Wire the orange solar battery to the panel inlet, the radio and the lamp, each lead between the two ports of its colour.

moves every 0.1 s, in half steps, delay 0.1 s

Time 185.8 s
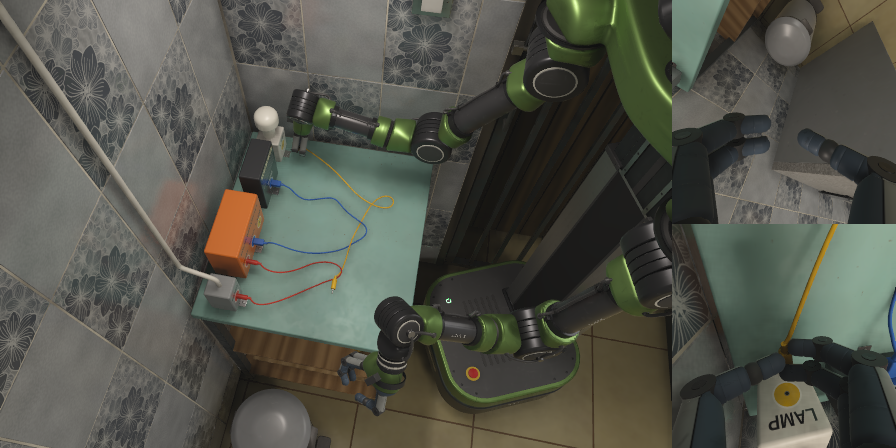C563 R463837483485598485488483402000t500492627i512512632m488502627e553783451 L499804301445582488548520414024t500521630i512480630m488480630e598794328

hold
Rt500502499i500493496m500501501
Rt500504498i500492495m500499500
Rt500505498i500491495
hold
R501496497t500505497m500499499
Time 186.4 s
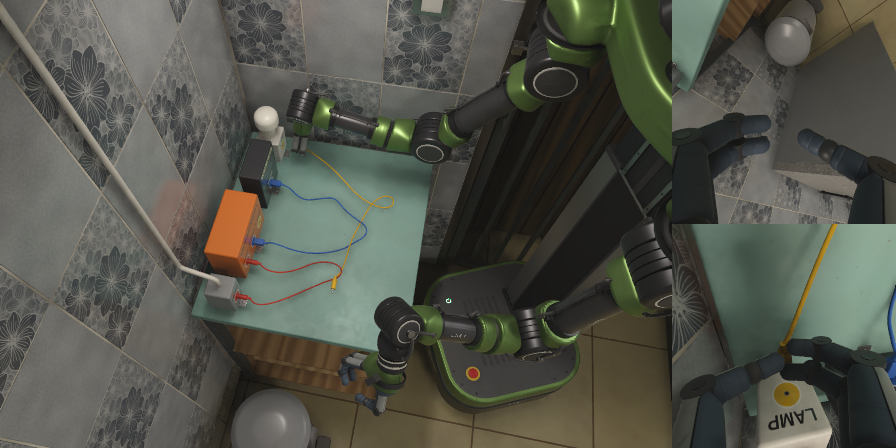C563 R463837483485598485488483402000t500492628i512511633m488503628e553783451 L499804301445582488548520414024t500521630i512480630m488480630e598794328

Rt500505497m500498499
hold
hold
R508500498501500504500t500503499i500492496m500501501
R515500493504498507500
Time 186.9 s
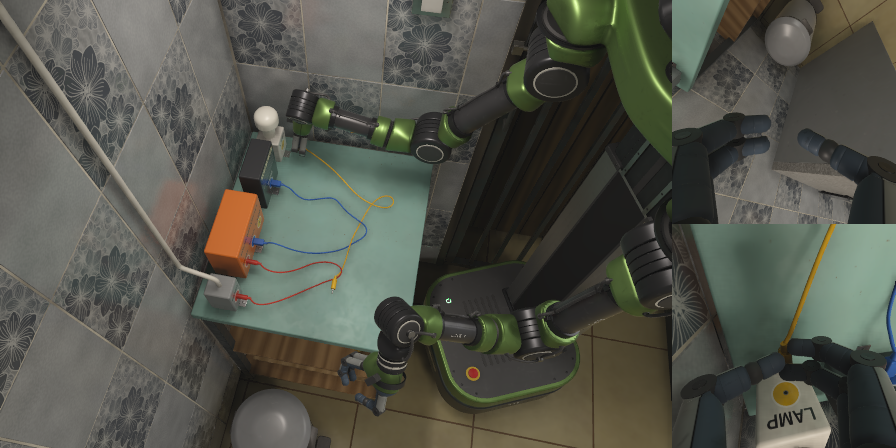C563 R463836482485598485488483402000t500492628i512511633m488502628e553783451 L499804301445582488548520414024t500521630i512480630m488480630e598794328

R526504489510496511500
R535504484516494516500
R546508481521492520500
R551510477523492524500
R550512479522492522500
